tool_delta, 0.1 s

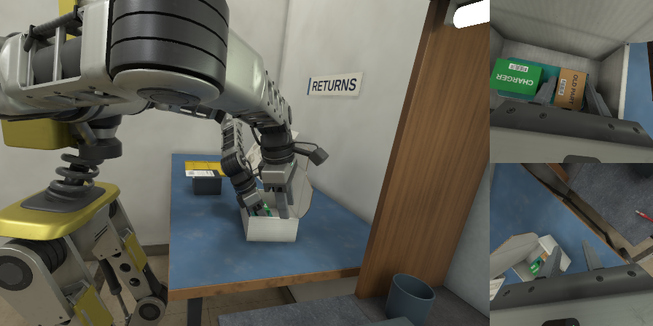R 117 223 504, 29 94 17, -33 27 -90, 40. L 103 358 696, 57 82 6, 11 0 -99, 57. Base. Camera 1174, 3 25 97, 100 -10 0

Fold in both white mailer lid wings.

R509494508499501503500 L510494487500500501500 B500500500
